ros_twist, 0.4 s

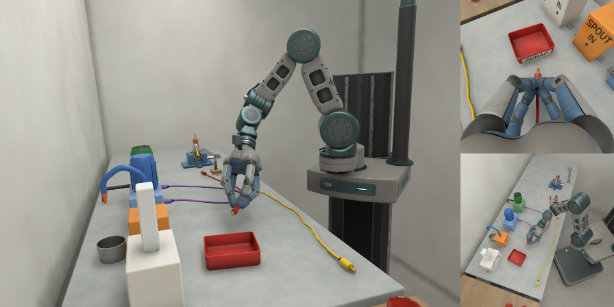R 549 -127 78, 64 23 -74, -24 -84 -48, 6, tips 0 -9 158, 11 0 158, 0 15 157, -16 0 156. Base. Camera 1235 365 391, -79 -58 -21, -58 81 -6

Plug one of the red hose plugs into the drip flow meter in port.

twist: {linear: {x: 0.103, y: 0.068, z: 0.051}, angular: {x: 0.01, y: 0.00, z: -0.55}}
gripper: {position: 0.000}
thumb: {thumb_x: 0.000, thumb_y: 0.000, thumb_z: 0.000}
index: {index_x: 0.000, index_y: 0.000, index_z: 0.000}
middle: {middle_x: 0.000, middle_y: 0.000, middle_z: 0.000}
ring: {ring_x: 0.000, ring_y: 0.000, ring_z: 0.000}
cmd_vel: {linear: {x: 0.000, y: 0.000}, angular: {z: 0.000}}
